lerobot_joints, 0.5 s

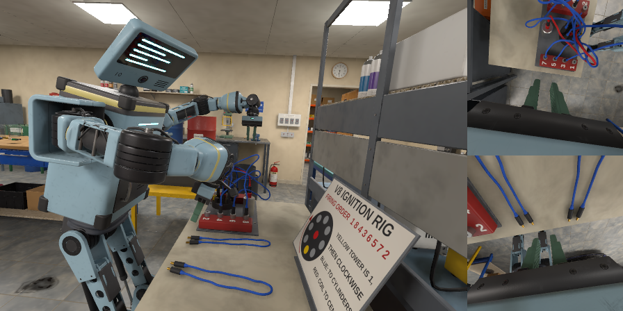R joints 99 37 -98 110 102 -89 69, 348 -151 128, -35 -2 -94, 6 -100 1, 21. L joints 140 52 -123 71 -54 91 100, 517 401 351, -1 -26 -96, -100 7 -1, 21. Torso joints 494. Base. Camera 512 -855 455, -7 98 -16, 100 8 5
{"right_j1.pos": 99.2, "right_j2.pos": 36.9, "right_j3.pos": -97.7, "right_j4.pos": 110.0, "right_j5.pos": 102.5, "right_j6.pos": -89.0, "right_j7.pos": 69.0, "right_grip.pos": 19, "left_j1.pos": 140.0, "left_j2.pos": 52.0, "left_j3.pos": -123.2, "left_j4.pos": 70.9, "left_j5.pos": -53.7, "left_j6.pos": 91.2, "left_j7.pos": 100.1, "left_grip.pos": 19, "t1.pos": 493.9, "forward.pos": 0.0, "left.pos": 0.0, "turn_left.pos": 0.0}

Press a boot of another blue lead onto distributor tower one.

{"right_j1.pos": 92.3, "right_j2.pos": 40.5, "right_j3.pos": -98.5, "right_j4.pos": 93.9, "right_j5.pos": 114.5, "right_j6.pos": -96.3, "right_j7.pos": 58.3, "right_grip.pos": 19, "left_j1.pos": 139.9, "left_j2.pos": 52.0, "left_j3.pos": -123.3, "left_j4.pos": 70.9, "left_j5.pos": -53.6, "left_j6.pos": 91.2, "left_j7.pos": 100.1, "left_grip.pos": 19, "t1.pos": 493.9, "forward.pos": 0.0, "left.pos": 0.1, "turn_left.pos": 0.0}
